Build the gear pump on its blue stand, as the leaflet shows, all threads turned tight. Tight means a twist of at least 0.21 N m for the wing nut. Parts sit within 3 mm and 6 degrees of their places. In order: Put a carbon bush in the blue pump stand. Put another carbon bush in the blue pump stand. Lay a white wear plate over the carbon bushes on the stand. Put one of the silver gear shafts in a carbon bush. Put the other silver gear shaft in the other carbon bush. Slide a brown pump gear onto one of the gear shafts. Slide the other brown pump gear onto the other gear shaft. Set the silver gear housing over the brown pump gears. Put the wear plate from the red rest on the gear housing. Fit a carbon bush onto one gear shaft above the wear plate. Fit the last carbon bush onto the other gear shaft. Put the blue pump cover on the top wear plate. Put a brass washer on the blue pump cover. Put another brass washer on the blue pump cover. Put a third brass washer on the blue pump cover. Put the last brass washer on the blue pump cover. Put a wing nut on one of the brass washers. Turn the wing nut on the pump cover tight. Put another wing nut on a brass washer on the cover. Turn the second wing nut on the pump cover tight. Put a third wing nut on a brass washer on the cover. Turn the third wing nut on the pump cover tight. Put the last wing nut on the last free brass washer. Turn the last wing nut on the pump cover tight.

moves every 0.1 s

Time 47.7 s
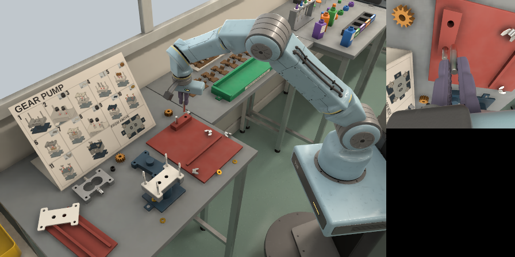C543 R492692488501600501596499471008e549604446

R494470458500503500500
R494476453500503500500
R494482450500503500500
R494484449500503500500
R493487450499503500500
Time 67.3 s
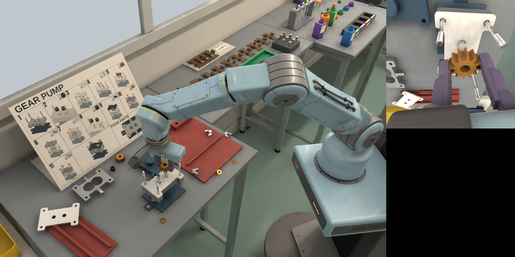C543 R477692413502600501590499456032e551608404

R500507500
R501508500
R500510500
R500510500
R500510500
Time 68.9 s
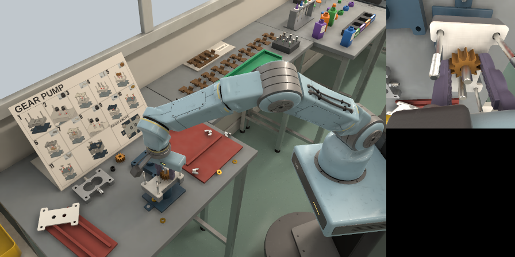C543 R477701413502600500590499457032e548612404

R500500500501500500507
hold
hold
R500499500
R499496501
R498490501
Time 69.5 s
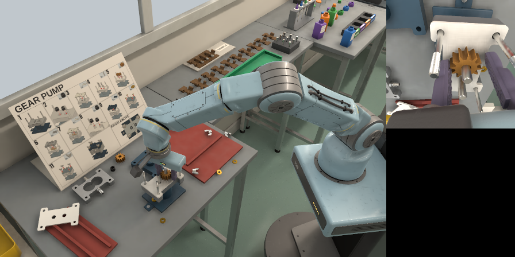C543 R477701413502600501590499457039e548612403

R496478503499501500500
R492470506498502501500
R480476516496504503500
R468489525494506504503
R463504529493508505500
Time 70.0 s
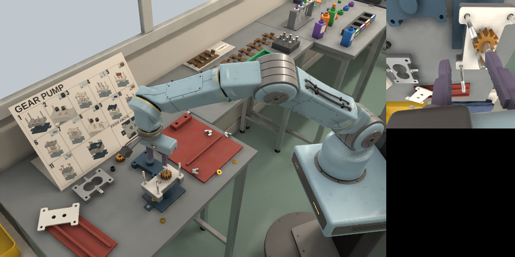C543 R469690420498600495587500451040e546611411

R462513530492508506500
R463519529492507505500
R462522530493508505500
R462523529493508506500
R464522527493507506500
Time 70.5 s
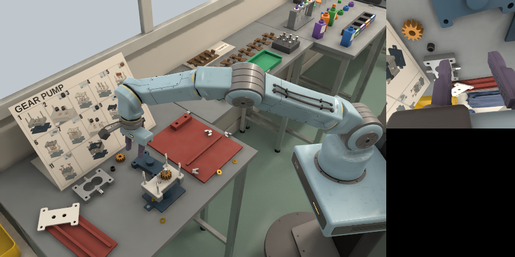C543 R449699436487598483579500439042e533629427

R466522526493507505500
R468522525493507505500
R476522518495505504500
R486520510
R494513503499501501500
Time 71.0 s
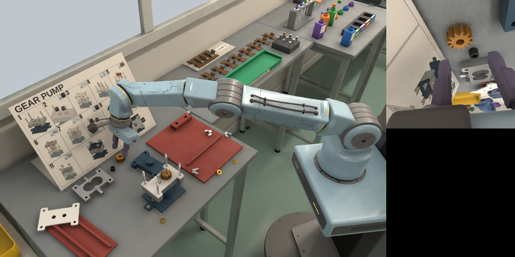C543 R435711447478595476573499431042e525651442

hold
hold
R500500500
hold
R500506500
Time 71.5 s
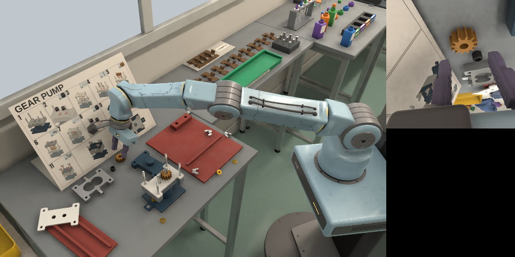C543 R434712448477594475572499431042e525652443

R499513501
R499517501
R500515500
R501510499
R501507499
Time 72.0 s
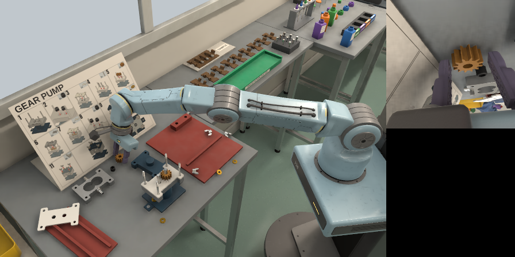C543 R434719448477594476572499431042e524655443

R501504499
hold
hold
R500500500500500500460
R500500500500500500460
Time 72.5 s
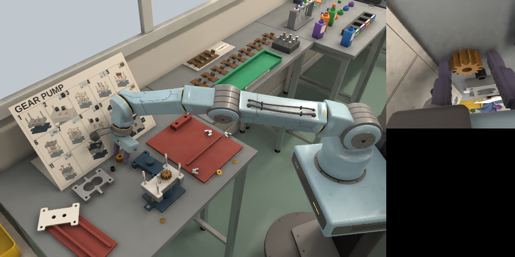C543 R435720448478594475572499431038e524655443

R500500500500500500460
R500500500500500500467
hold
hold
hold
hold
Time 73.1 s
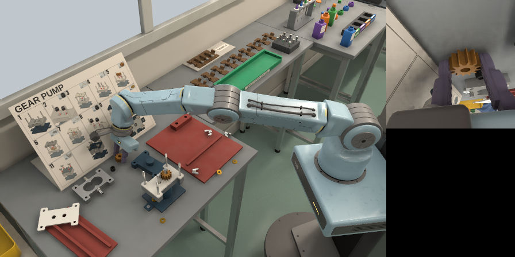C543 R435720448478594475572499431032e524655443

R502490498500499500500
R506480494500497500500
R515474484500494500500
R524475475500490500500
R529474468500487500500
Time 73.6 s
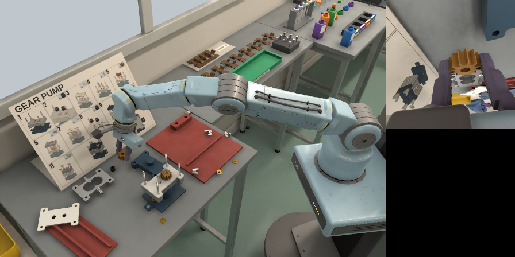C543 R441710441479594473578500438032e528640437

R532475466500486500500
R533476465500486499500
R532476465500487499500
R532476465500486499500
R532476466500486499500
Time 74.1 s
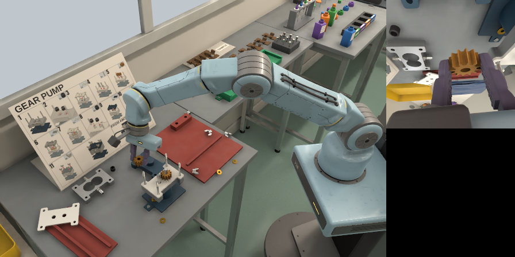C543 R458697422487594469592500460032e539617426

R531476466500486500500
R530477468501487500500
R524481474500490499500
R517487482500493499500
R508494491500496500500
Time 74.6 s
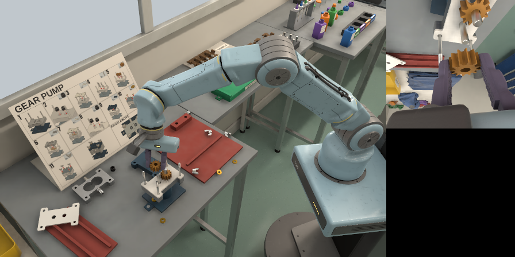C543 R471686407494594467598499480032e549605420

hold
hold
hold
R500506500
R500512500500501499500
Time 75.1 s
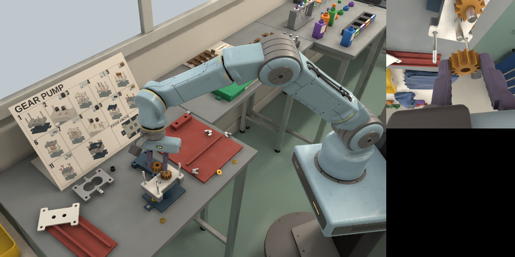C543 R472686406494594467598500481032e550604419

R499514501
R499512501
R500509500
R500506499
R500504500
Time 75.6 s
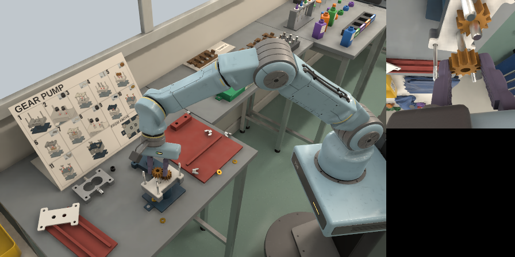C543 R472692406495594467598499480032e548607419

R500505500
R500507500
R500508500
R500508500
R500508500
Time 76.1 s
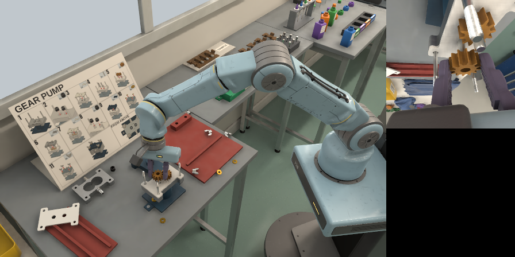C543 R472696406495594467598499480032e546608419

R500509500
R500508500
R500507500
R500505500
hold
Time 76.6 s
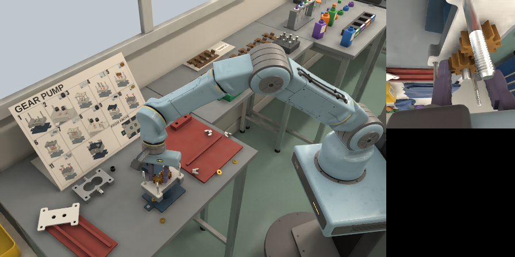C543 R472700406495594467598499481032e545610419

hold
R500500500
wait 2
R500503500
R500504500499500500510
R500503500499500500507
hold
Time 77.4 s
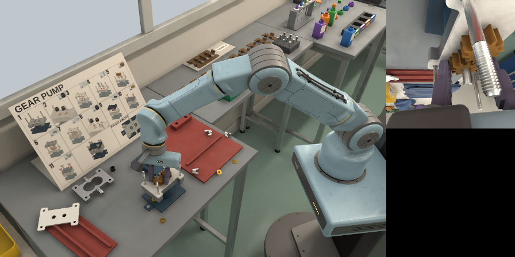C543 R472701406495594466598499480040e545611419

hold
hold
R499496500
R498489500
R498478501
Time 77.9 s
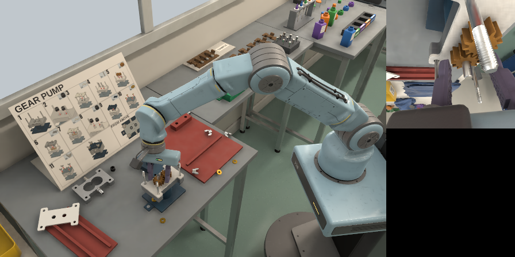C543 R471698406495594466598499481039e545610419

R499467500
R500456500
R500449499501499501500
R497450500502495503500
R493456500502490505500
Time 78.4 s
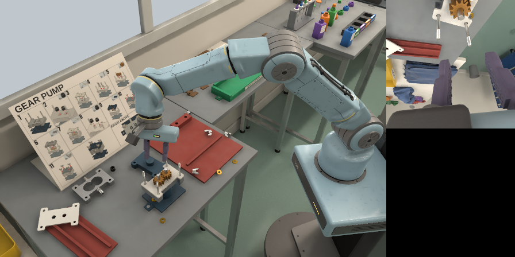C543 R470673406493594468599502486039e552602420

R490469501503487506500
R488482500503485507500
R488492499504484508500
R488497500504484509522
R488500501504484508500
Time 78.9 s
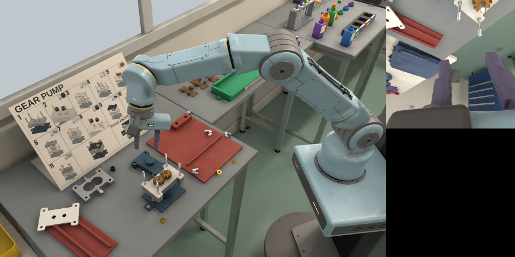C543 R464666406489595472597516515043e551603422

R488503501503484508500
R488505500503484508500
R489506500504484508500
R488508500504484508500
R488510500504484509500
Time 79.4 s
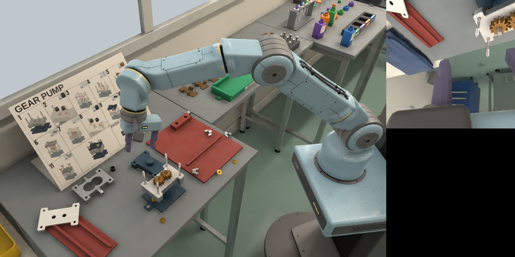C543 R457669407483595474585528546061e547607423

R488510500504484509500
R488510500504484508500
R488511500503484508500
R488512500503484508500
R489512499504484508500
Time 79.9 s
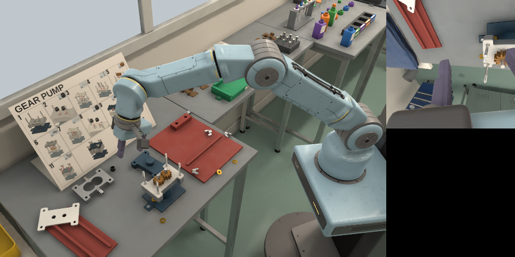C543 R451676407477594474561535571061e543611425

R488513499504484508500
R488512500504485508500
R488513500504484508500
R489513499503484509500
R489513500503484509500
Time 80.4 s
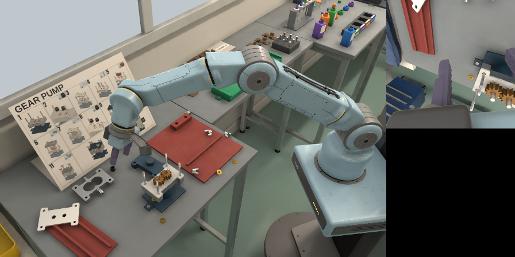C543 R444683407470591472531537588061e539616428

R488513500504484508500
R488512499504484508500
R488513500504485508500
R488512500503485508500
R489513499503484508500
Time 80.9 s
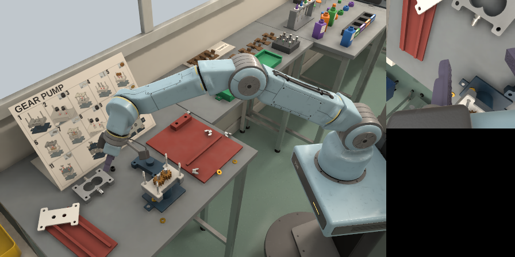C543 R438690406466589469498532595061e535624432

R489512500504484509500
R489512499504484509500
R489513499504484508500
R488513500504484508500
R488513499503484508500
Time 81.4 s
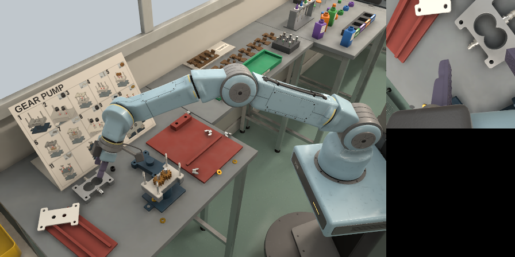C543 R432697406463586464464522591061e530633435

R489512499503485508500
R489512500504485508500
R489513499504484508500
R489514499503484508500
R488515499503484508500
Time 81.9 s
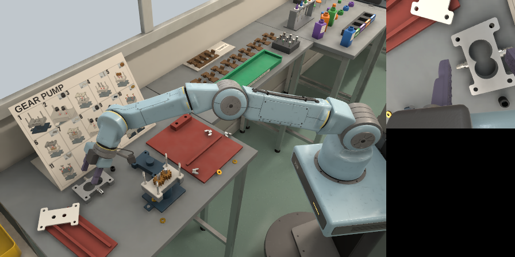C543 R426704406462583458436509576061e526647437

R489516499503485508500
R492518498503489506500
R495515500502493504500
R498509500
R499504500500499501500
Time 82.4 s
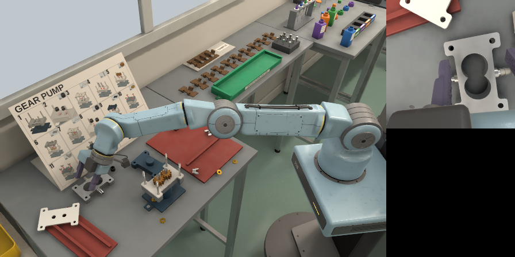C543 R423711406462581456424501566061e523663435

hold
hold
R500507501499500500500
R501514501
R500518501
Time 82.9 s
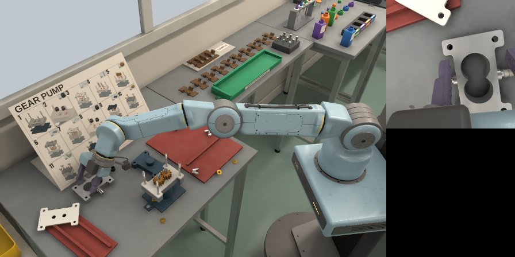C543 R423715406462581455424501565061e523663436

R500515500
R499510500
R499506501
R499503501
hold
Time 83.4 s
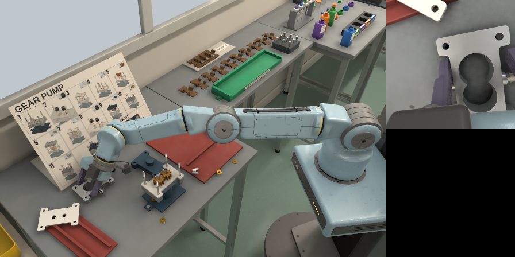C543 R422719406462581455424501565061e523668435

hold
R500500500500500500460
R500500500500500500460
R500500500500500500460
R500500500500500500460
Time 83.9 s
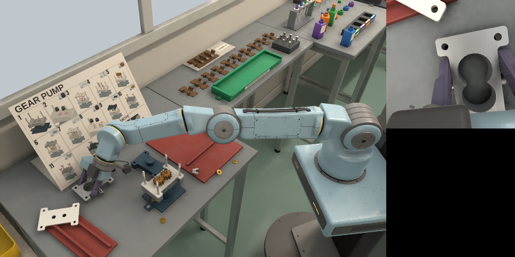C543 R422719406462581455424501565052e523668435

R500500500500500500490
R500500500500500500490
R501500500500500500490
hold
R500500500
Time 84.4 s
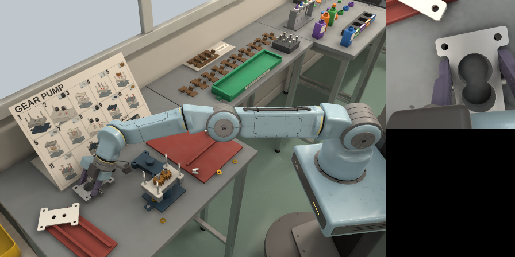C543 R423719406462581455424501565051e523667435

hold
hold
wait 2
R500489500
R501476500
R504458500
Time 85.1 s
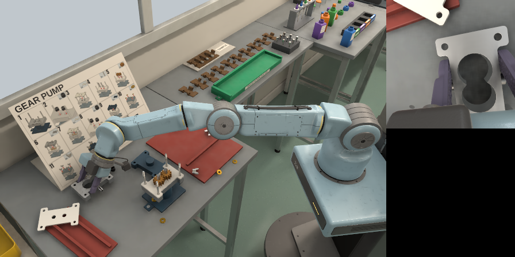C543 R423713406462581454424501565051e523664435

R509448500
R515449499
R521457499
R526465499
R533470498
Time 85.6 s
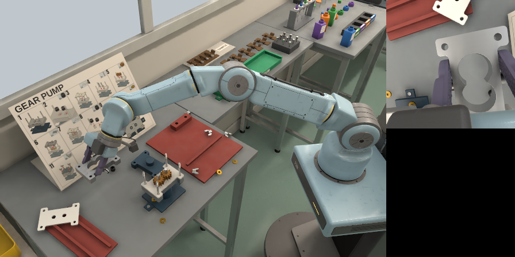C543 R433690405462580454424501565051e530634442

R538475497
R542481496
R547486495
R551490495
R553493496
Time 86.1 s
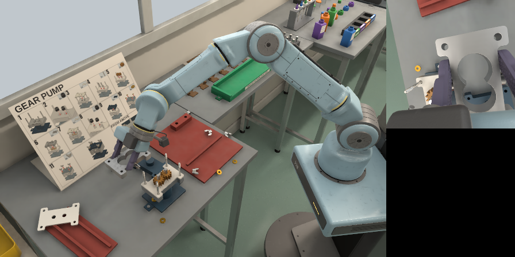C543 R458682402461580454424501566051e546608448

R553495496
R552495495
R540501496
R525508498
R511508499
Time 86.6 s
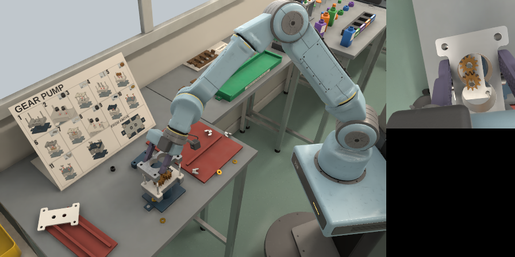C543 R479684400462580454424501565051e559595452

hold
R500499500
hold
hold
hold
R501499500
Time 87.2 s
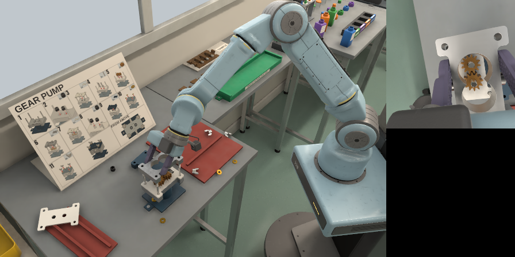C543 R479684399462580454424501565051e559595452

R501500500
R501501500
R500503501
R500505501
R501506500501501500500
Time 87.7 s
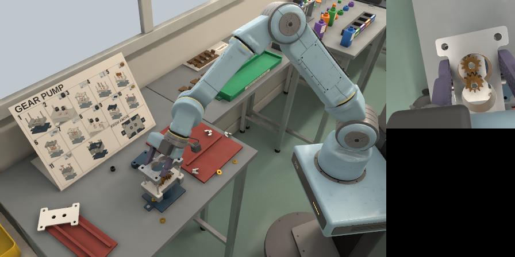C543 R479686399462580454424501565051e558596453

R501510500
R501514500501500501500
R500516501
R500515501
R501515501
